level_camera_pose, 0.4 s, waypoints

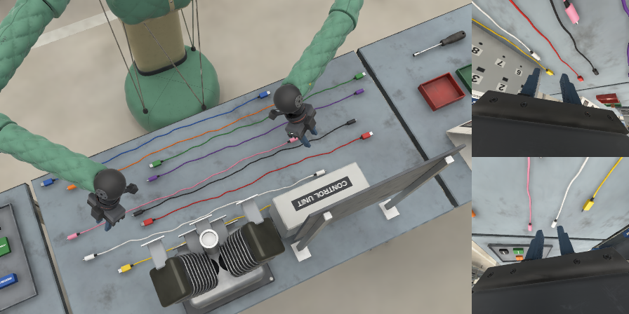R -400 1391 295, -29 90 -33, 76 0 -65, 27. L 257 1393 584, 44 86 -25, 49 0 87, 41. Base. Camera 2401, 1 94 35, 100 -1 0
R400848324471590467576500435027 L564848396544586475549500587041 B500500500

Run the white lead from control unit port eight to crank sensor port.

R384869301447582480536501407027 L575869376562577485524500597041
